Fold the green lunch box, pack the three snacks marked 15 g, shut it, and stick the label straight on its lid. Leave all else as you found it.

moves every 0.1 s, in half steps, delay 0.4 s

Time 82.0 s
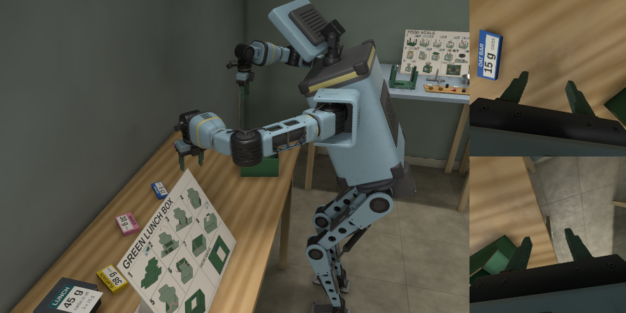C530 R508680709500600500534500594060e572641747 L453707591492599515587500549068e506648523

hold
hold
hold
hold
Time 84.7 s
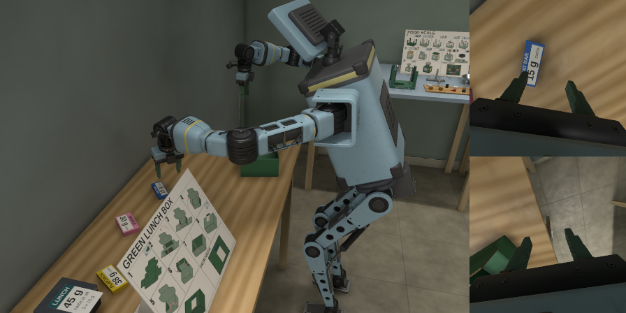C530 R508680709500600500535500594060e572641748 L428707574492598518589499545068e502649531

hold
L497540508502502501492e497510508
L493578515
L493584515
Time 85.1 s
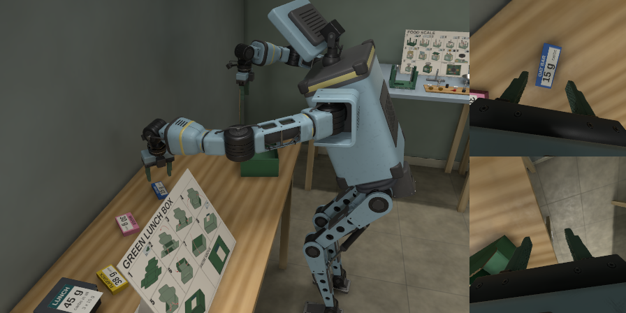C530 R508680709500600500535500594060e572641748 L424706572491598518590500545068e501649533

L494564513
L497534508
L501512503
hold
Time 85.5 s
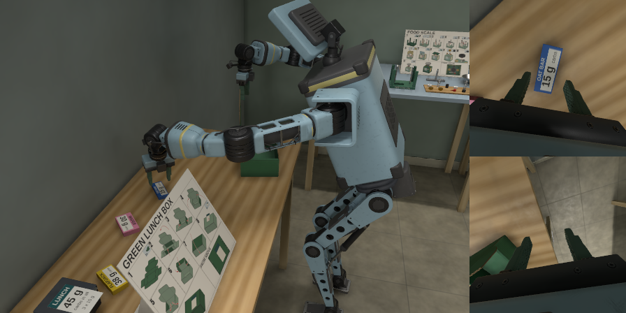C530 R508680709500600500535500594060e572641748 L423717574491598519590500544060e500654537

L500500500500500500477
hold
hold
hold
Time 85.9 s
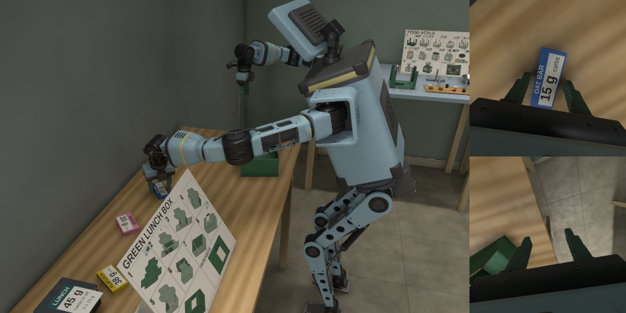C530 R508679709500600500535500594060e572641748 L423723575491598519590500544060e500657539

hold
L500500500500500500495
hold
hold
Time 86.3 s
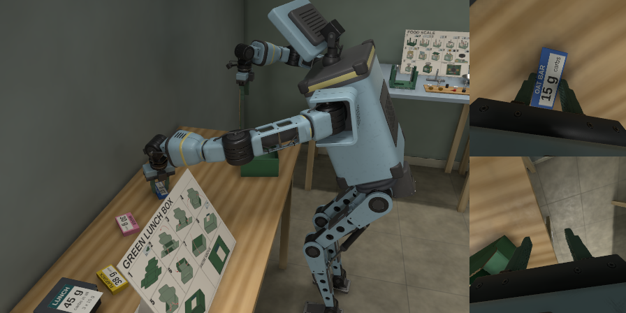C530 R508680709500600500535500594060e572641748 L423723575491598519590500544041e500657539

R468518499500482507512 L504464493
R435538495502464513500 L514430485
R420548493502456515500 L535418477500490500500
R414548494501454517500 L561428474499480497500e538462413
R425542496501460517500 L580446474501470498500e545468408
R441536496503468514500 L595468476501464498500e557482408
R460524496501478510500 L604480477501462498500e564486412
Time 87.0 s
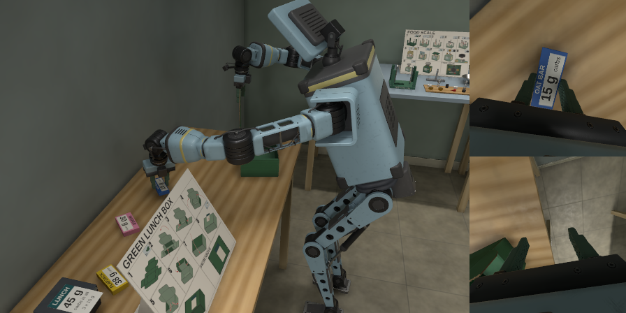C530 R497686709493600500514501599072e568644744 L426712572490598518589501546041e502652531

R480512497 L611482477499458497500
R496502500501496503500 L616480476499456497500
L617478474501456498500
L613482474501456498500
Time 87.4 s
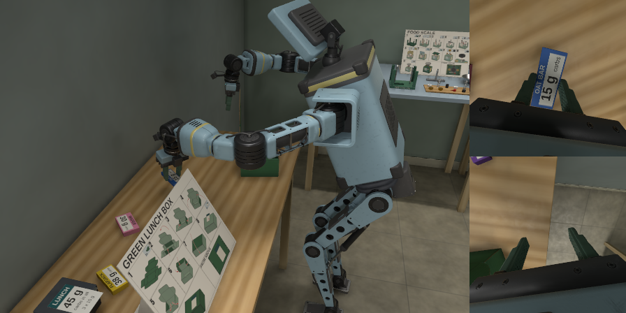C530 R485693708484599499491500600072e563648739 L442703568486598516577501564041e514646511

L609484476501458498500
L595484479501462498500
L579486483499470497500
L551492489499480497500
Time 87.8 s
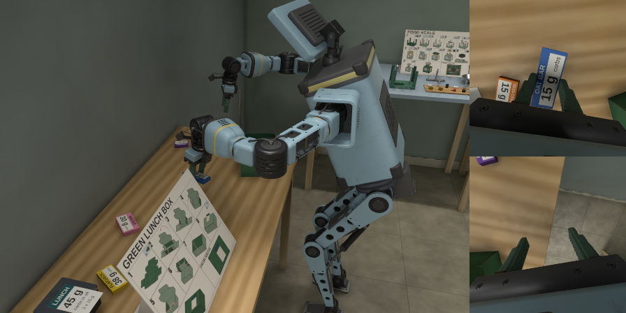C530 R484694708483598498488500599072e563648739 L470698562481598510549501587041e529644497

L522498495
hold
hold
hold
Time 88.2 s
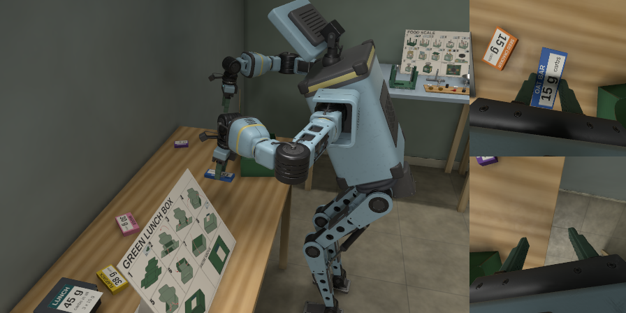C530 R484694708482598498488500599072e563648739 L486695558479598506529500596041e540643490

R501498503 L499500502
R502498504500502500500 L498500503 B500500501
R503500507 L499500506 B500500503
R506500509 L497500508500502500500 B500501504
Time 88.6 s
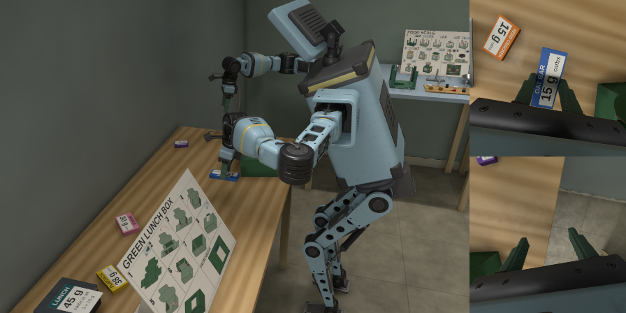C530 R483694708483598498488500599072e563648739 L487695558480598506528500596041e540643490

R508500510500502500500 L498500511 B501501505
R510500514500504500500 L497500512500502500500 B501501507
R511502516 L495500516500504500500 B501501508
R513500520500504500500 L493498519500504500500 B500501509
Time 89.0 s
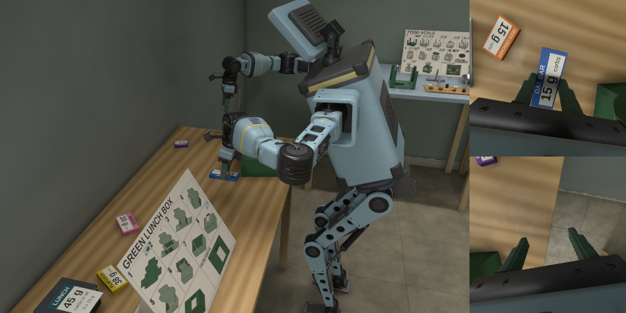C530 R484694708482598498489500599072e563648739 L487695558480598506528500596041e540643490

R515500521500504500500 L495498520500504500500 B500501510
R519500523500504500500 L494500522500504500500 B501501512
R519500526500506500500e522494521 L491500525500506500500 B501502513
R520500529500506500500 L489500529500506500500 B501502514
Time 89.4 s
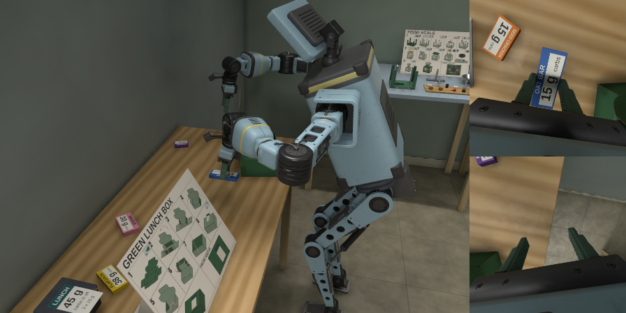C530 R484694708482598498489500599072e562649741 L487695558480598506528500596041e539644490

R523500531500506500500 L491500530500506500500 B501502515
R527500533498506499500 L493500531500506500500 B502502517
R526500535498506499500 L491500534502508501500e471492520 B502502518
R527502536500508500500 L488500538502508501500e471494520 B501502518
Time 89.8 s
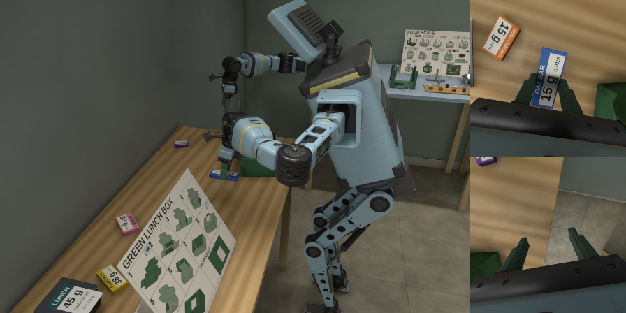C530 R483694708482598498489500599072e562648743 L486695558480598506528500596041e538644489

R531502538501508498500 L488498538500508500500 B501502519
R531498541500508500500 L490500539500508500500 B501502520
R531502541500508500500 L489502540500508500500 B502503521
R532500543500508500500 L487500544500508500500 B502503521
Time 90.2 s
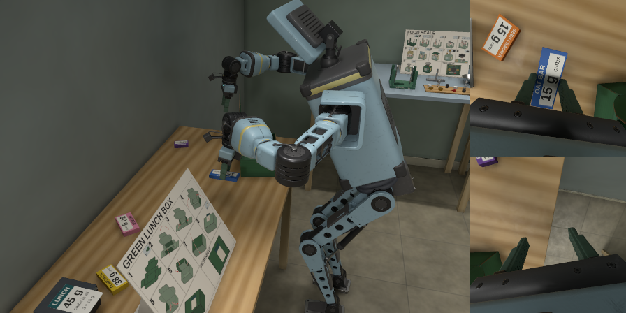C530 R484694708482598498489500599072e560648745 L486695558480598506529500596041e538644489

R534500544500510500500 L487498544500508500500 B502503522
R535500545500510500500 L486498545499510502500 B501503523
R535500545500510500500 L488498546499510502500 B501503524
R536500548501510498500 L488500546500510500500e463496529 B502502524
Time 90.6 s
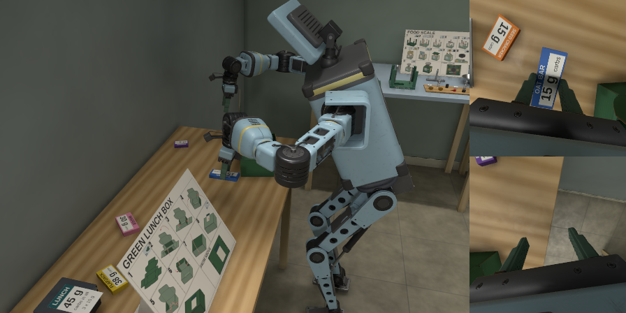C530 R484694708482598498489500599072e559648747 L486695558480598506528500596041e537644488

R536500548501510498500 L485500547500510500500e462494531 B502502524
R535500550500510500500e548492530 L484500549500510500500 B502503525
R538498549500508500500 L488498549500510500500 B502504525
R539498548500510500500 L488500546502510501500 B502503525
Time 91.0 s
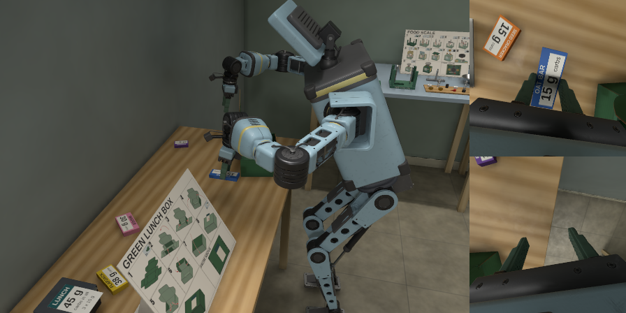C530 R484694708483598499489500599072e558649748 L487695558480598506528500596041e537645488

R538502549498510499500 L486502550502510501500 B502503525
R538502552498510499500 L484500552500510500500 B502503525
R538500552500510500500 L486498550500510500500 B502503525
R539500548500510500500 L487500548500510500500 B502503525
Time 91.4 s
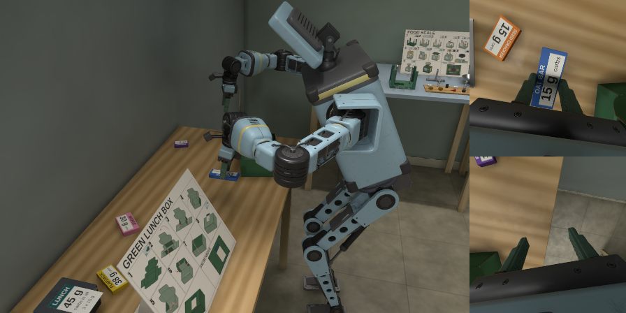C530 R484694708482598498489500599072e558647749 L487695558480598506528500596041e537645488

R539500548500510500500 L487500548500510500500 B502503525
R536500548501510498500 L487500548500510500500e467494534 B501503525
R536500548501510498500 L487500548500510500500 B501503524
R536500548500510500500 L488498546500510500500 B502503524
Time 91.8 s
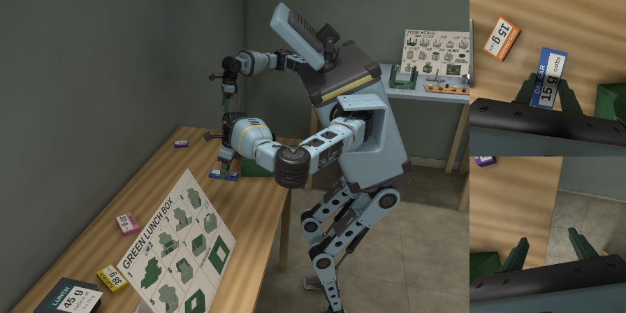C530 R484694708482598498489500599072e558647750 L487695558480598506528500596041e538645489

R535500545500508500500 L488498546500510500500 B502503523
R534502544500508500500 L487500544500508500500 B502503523
R532500543500508500500 L487500544500508500500 B502503522
R532498543500508500500 L488500542501508503500 B502502522
